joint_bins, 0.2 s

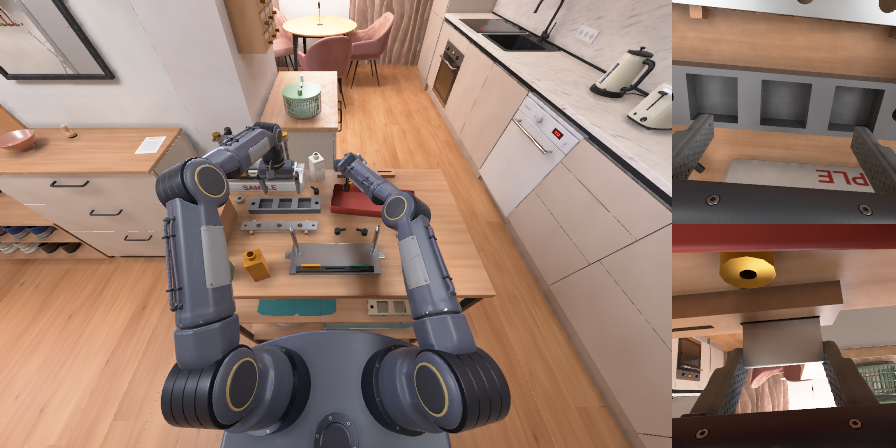R joints -7 86 23 26 -80 32 -133, 853 -50 51, 79 0 -62, 1 100 0, 59. L joints 0 59 8 48 -27 76 12, 651 200 96, 0 0 -100, -1 100 0, 110. Torso joints 577. Base. Head 0 53. Camera 50 1 683, 60 0 -80, 0 -100 0

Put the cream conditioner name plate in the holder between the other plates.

129 102 127 166 125 140 160 123 128 128 128 128 128 128 128 255 128 128 128 128 128 128
